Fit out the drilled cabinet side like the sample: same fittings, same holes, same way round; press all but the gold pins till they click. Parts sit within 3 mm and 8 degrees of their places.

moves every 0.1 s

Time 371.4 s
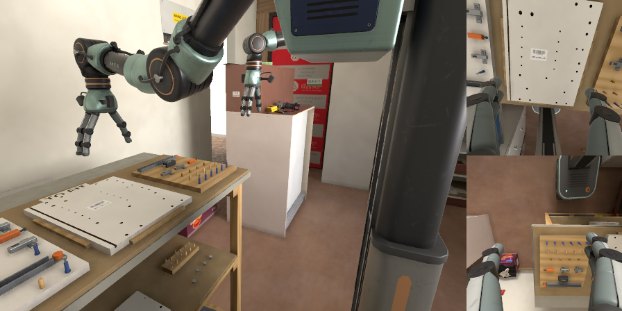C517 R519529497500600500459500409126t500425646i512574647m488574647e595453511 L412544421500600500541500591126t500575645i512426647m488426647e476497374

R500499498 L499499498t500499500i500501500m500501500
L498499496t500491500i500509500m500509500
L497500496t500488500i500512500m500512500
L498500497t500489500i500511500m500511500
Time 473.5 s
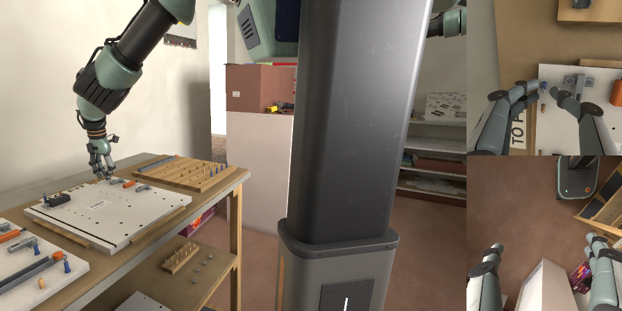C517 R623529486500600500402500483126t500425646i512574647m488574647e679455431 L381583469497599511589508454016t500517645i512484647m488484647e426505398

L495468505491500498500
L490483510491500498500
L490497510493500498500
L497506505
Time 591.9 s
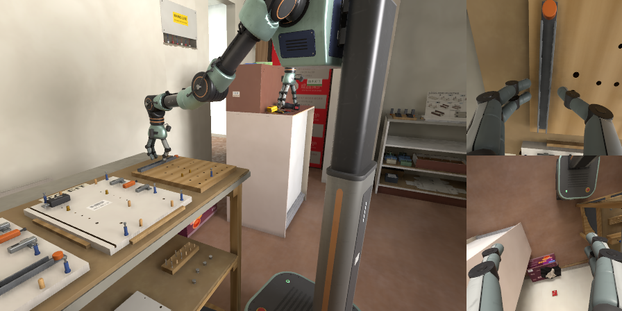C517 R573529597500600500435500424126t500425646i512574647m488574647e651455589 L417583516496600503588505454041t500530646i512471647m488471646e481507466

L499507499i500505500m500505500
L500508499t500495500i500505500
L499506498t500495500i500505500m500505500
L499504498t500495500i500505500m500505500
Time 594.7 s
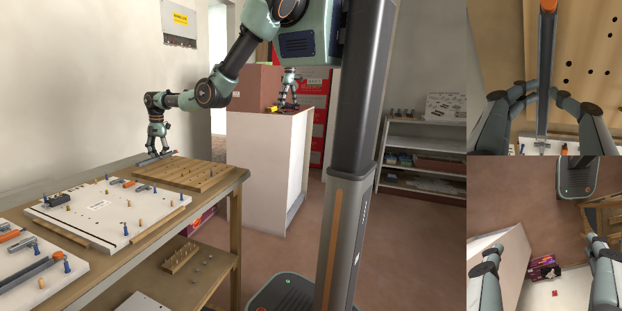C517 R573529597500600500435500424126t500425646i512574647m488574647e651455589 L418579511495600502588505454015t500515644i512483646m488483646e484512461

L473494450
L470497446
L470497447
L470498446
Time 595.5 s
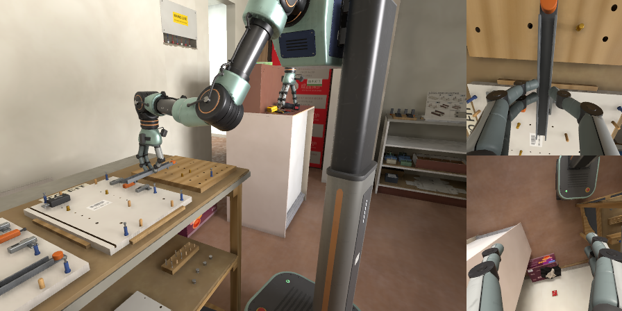C517 R573529597500600500435500424126t500425646i512574647m488574647e651455589 L427577463495600502588505454015t500515644i512483646m488483646e492519412

L471498447
L471499446
L471499446
L471501447
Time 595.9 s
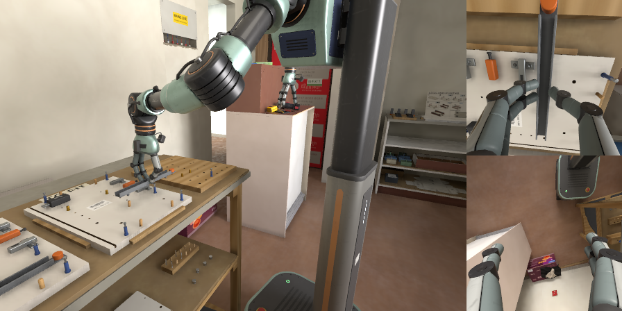C517 R573529596500600500435500424126t500425646i512574647m488574647e651455589 L432577438494600503588506453015t500515644i512483646m488483646e491501383

L473504449
L476507455
L480508464
L487508476
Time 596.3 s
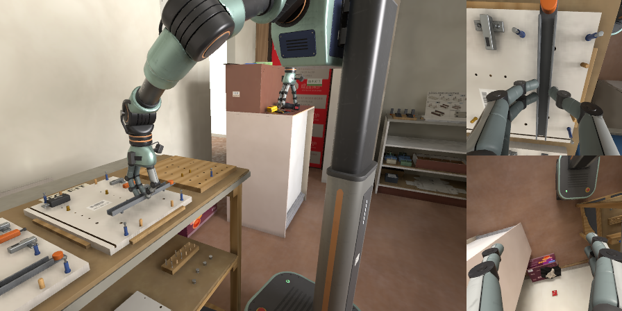C517 R573529596500600500435500424126t500425646i512574647m488574647e651455589 L435580416494600503588506454015t500515644i512483646m488483646e486478370

L492507484
hold
L499500497
L500499499
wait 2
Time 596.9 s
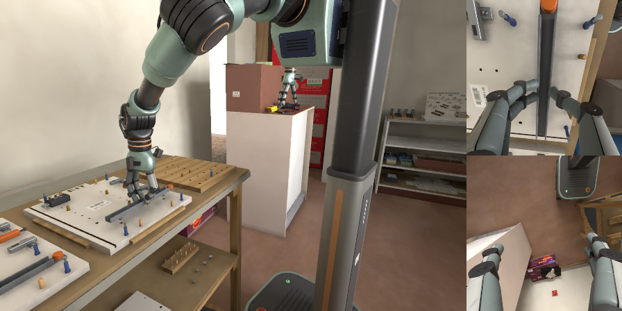C517 R573529596500600500435500424126t500425646i512574647m488574647e651455589 L436582413494600503588506454015t500515644i512483646m488483646e486475369

hold
L501499499
hold
Lt500465478i500532483
L501499499
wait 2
L500503499
L501506498499500499500
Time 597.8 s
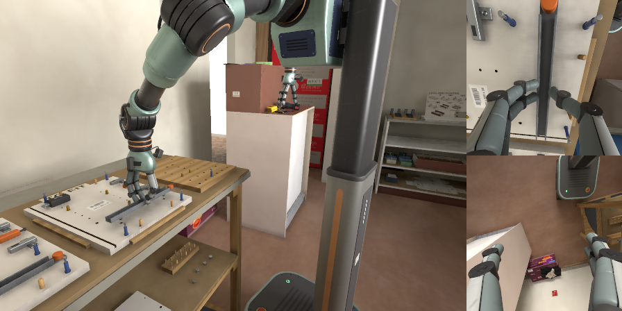C517 R573529596500600500435500424126t500425646i512574647m488574647e651455589 L436582413494600503588506453015t500515644i512483646m488483646e487477369

L501506498
L500504499
L500504499
L501505499
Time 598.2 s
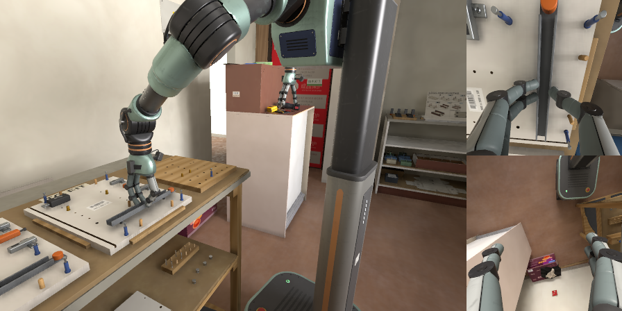C517 R574529596500600500435500424126t500425646i512574647m488574647e651455589 L436585413496600503588505453015t500515644i512483646m488483646e489481370

hold
L500505499
hold
hold
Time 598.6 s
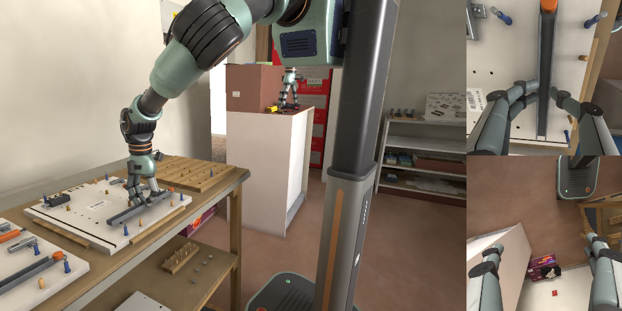C517 R574529596500600500435500424126t500425646i512574647m488574647e651455589 L436585413495600502588505453015t500515644i512483646m488483646e489482370

L500501498
L500496498
L499494499
L500492500
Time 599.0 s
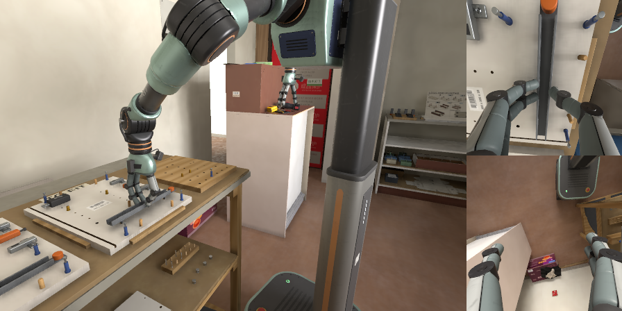C517 R573529596500600500435500424126t500425646i512574647m488574647e651455589 L436584413496600502588505453015t500515644i512483646m488483646e488479369

L501494499
hold
hold
hold
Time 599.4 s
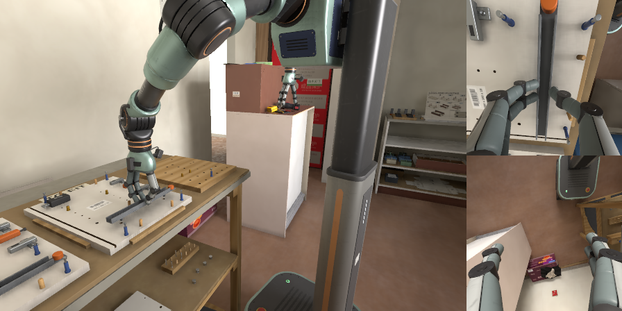C517 R574529596500600500435500424126t500425646i512574647m488574647e651455589 L436582413496600503588505453015t500515644i512483646m488483646e487477369

L500502499499500499500
L500505500497500499500
L501505500
L501503500
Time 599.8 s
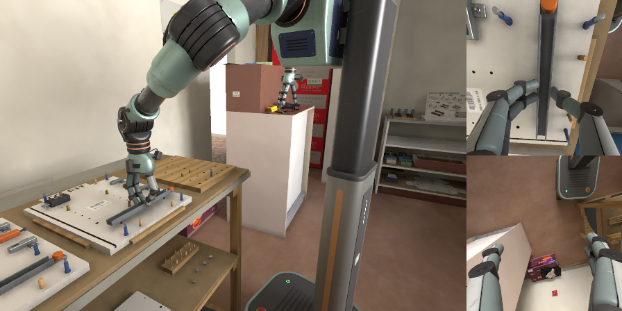C517 R573529596500600500435500424126t500425646i512574647m488574647e651455589 L436584413498600501589502453015t500515644i512483646m488483646e489482370

L501503499
L501505499
hold
hold
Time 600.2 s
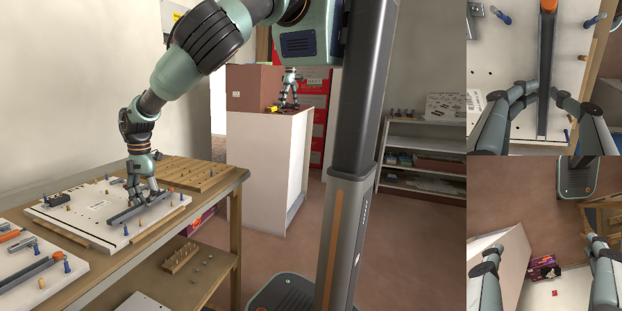C517 R574529596500600500435500424126t500425646i512574647m488574647e651455589 L436585413498600501588502453015t500515644i512483646m488483646e490484371

hold
L500500499
L500496499
L500493499
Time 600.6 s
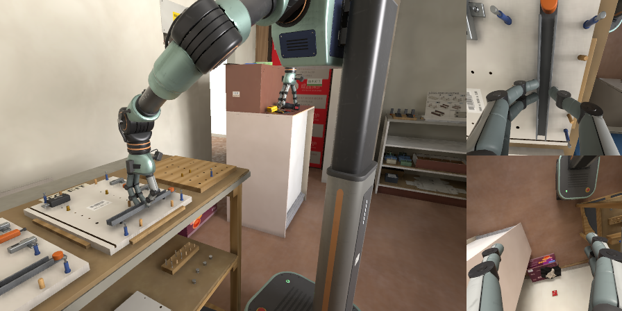C517 R574529596500600500435500424126t500425646i512574647m488574647e651455589 L436584413498600501588502453015t500515644i512483646m488483646e489483371

L501491499
hold
hold
hold
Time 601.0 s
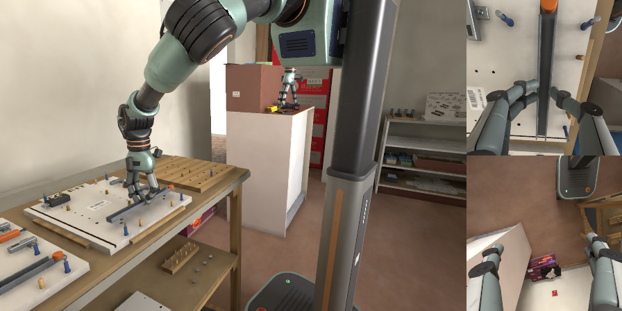C517 R573529596500600500435500424126t500425646i512574647m488574647e651455589 L436582413498600501588502453015t500515644i512483646m488483646e487479370

hold
L498502499499500499500t500465479m500532483
L497505499498500499500
L498505498
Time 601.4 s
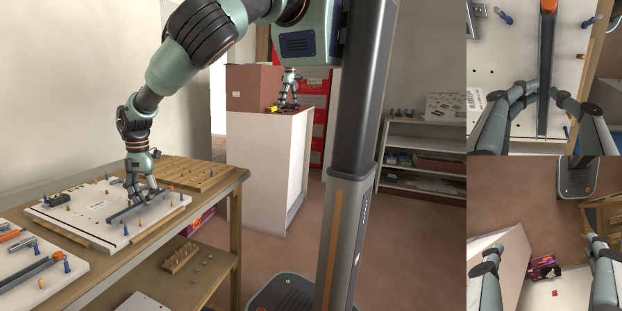C517 R573529596500600500435500424126t500425646i512574647m488574647e651455589 L436584413500600500589500454015t500516645i512484646m488484646e488482371

L500503498
L500503499500500500500
L501504500
L501504499
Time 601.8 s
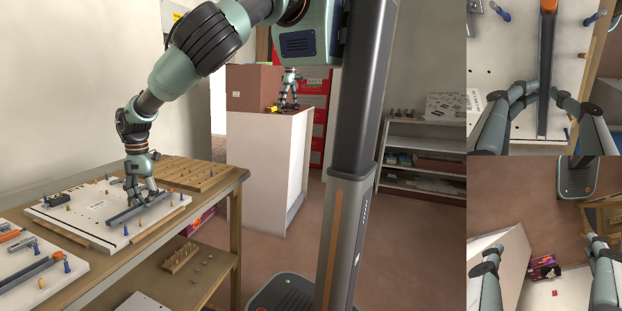C517 R574529596500600500435500424126t500425646i512574647m488574647e651455589 L436585413500600500589500453015t500516645i512484646m488484646e489485372

hold
hold
L500500499
L500495499
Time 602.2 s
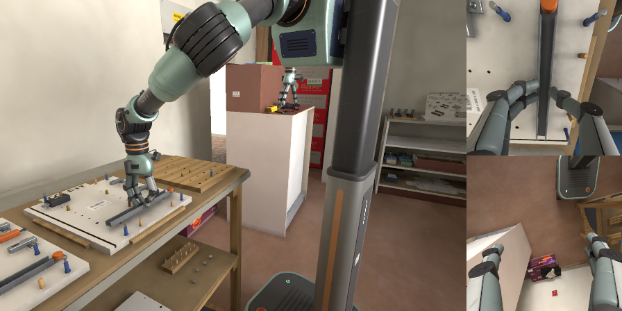C517 R574529596500600500435500424126t500425646i512574647m488574647e651455589 L436585413500600500588500453015t500516645i512484646m488484646e489485371

L500493499
L501492499
L502494499
hold
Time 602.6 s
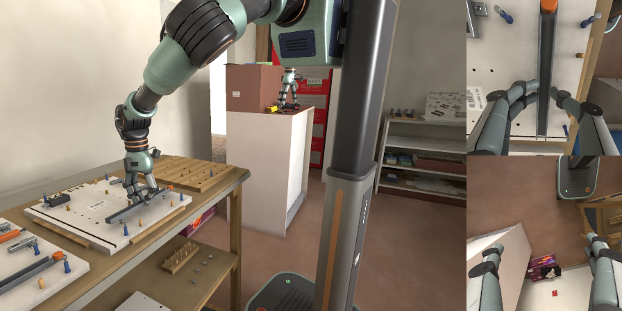C517 R573529596500600500435500424126t500425646i512574647m488574647e651455589 L436582413500600500589500453015t500516645i512484646m488484646e487480370

hold
hold
hold
hold
L501502500499500499500
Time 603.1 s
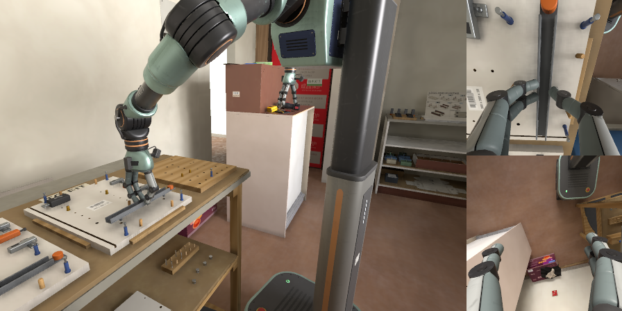C517 R573529596500600500435500424126t500425646i512574647m488574647e651455589 L436582413500600500589500454015t500516645i512484646m488484646e487480370

L502506500
L502506500
L501503499
L501503499
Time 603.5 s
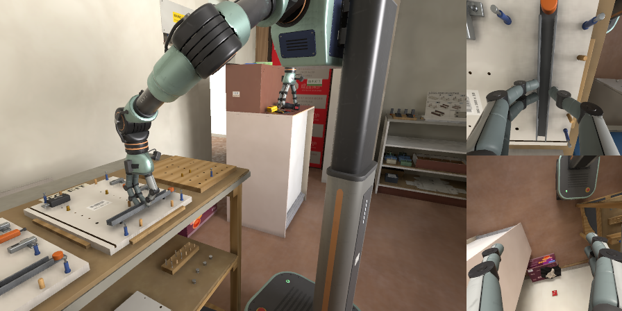C517 R573529596500600500435500424126t500425646i512574647m488574647e651455589 L436585413502600500589499454015t500516645i512484646m488484646e489485372

L501505499
L501505499500500499500
hold
hold
